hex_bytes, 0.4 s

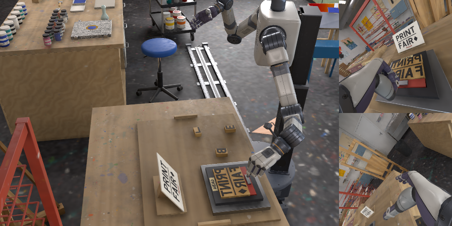R 160 732 1879, -26 14 -95, -89 35 29, 96, tips 15 -12 123, 21 106 124, 4 106 125, -13 107 122, -28 104 102. L 296 1012 987, -33 94 -9, 80 33 51, 0, tips 22 -45 82, 17 -49 125, 6 -44 74, -10 -40 66, -22 -39 60. Base. Camera 1092, -1 58 81, 100 2 0

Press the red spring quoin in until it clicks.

8008008008008008000008008008008008008008008008008008008008008008007ED8468B7800800800FFF7F18027F97FC8117F9800800800800800800800800800800800800
